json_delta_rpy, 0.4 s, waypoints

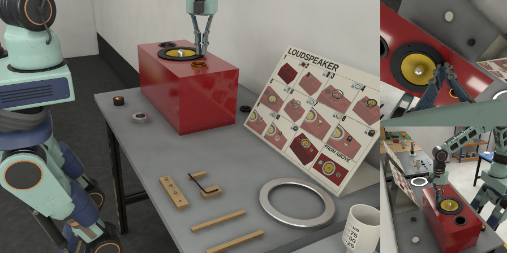R 565 81 227, 0 0 -100, 74 -67 1, 6. Base. Camera 16 -979 549, 38 80 -47, 90 -43 0

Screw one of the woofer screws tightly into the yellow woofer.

{"arm": {"position": {"x": 0.0, "y": -0.9, "z": -0.4}, "rotation": {"roll": -0.1, "pitch": 0.1, "yaw": 0.3}, "grip": 0.16}, "base": {"forward": 0.2, "left": 0.3, "turn_left": 0.0}}
